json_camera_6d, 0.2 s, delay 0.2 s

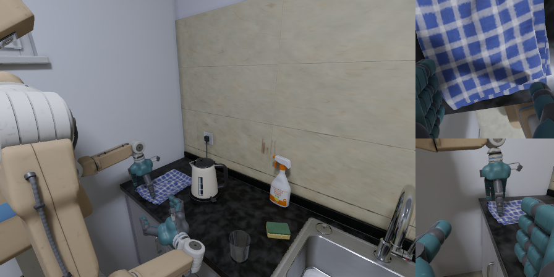R -206 324 858, -59 -22 78, 81 -22 55, 109, tips 0 -69 181, 43 66 184, 14 66 184, -14 66 184, -43 66 184. L -362 283 1186, 10 91 40, 60 27 -76, 148, tips 0 88 181, 43 -86 183, 14 -86 183, -14 -86 183, -43 -86 183. Camera 1515, -3 -94 -34
{"right": {"position": [-0.206, 0.324, 0.858], "rotation": [-0.046, -0.950, -0.308, 0.806, -0.217, 0.551], "gripper": 0.109, "thumb": [0.000, -0.069, 0.181], "index": [0.043, 0.066, 0.184], "middle": [0.014, 0.066, 0.184], "ring": [-0.014, 0.066, 0.184], "little": [-0.043, 0.066, 0.184]}, "left": {"position": [-0.362, 0.283, 1.186], "rotation": [0.797, -0.315, 0.516, 0.596, 0.272, -0.755], "gripper": 0.148, "thumb": [0.000, 0.088, 0.181], "index": [0.043, -0.086, 0.183], "middle": [0.014, -0.086, 0.183], "ring": [-0.014, -0.086, 0.183], "little": [-0.043, -0.086, 0.183]}}

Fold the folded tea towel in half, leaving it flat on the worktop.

{"right": {"position": [-0.207, 0.324, 0.858], "rotation": [-0.046, -0.950, -0.308, 0.806, -0.217, 0.551], "gripper": 0.110, "thumb": [0.000, -0.069, 0.180], "index": [0.043, 0.067, 0.184], "middle": [0.014, 0.067, 0.184], "ring": [-0.014, 0.067, 0.184], "little": [-0.043, 0.066, 0.183]}, "left": {"position": [-0.360, 0.302, 1.188], "rotation": [0.799, -0.325, 0.506, 0.589, 0.247, -0.770], "gripper": 0.149, "thumb": [0.000, 0.089, 0.180], "index": [0.043, -0.086, 0.183], "middle": [0.014, -0.086, 0.183], "ring": [-0.014, -0.086, 0.183], "little": [-0.043, -0.086, 0.183]}}
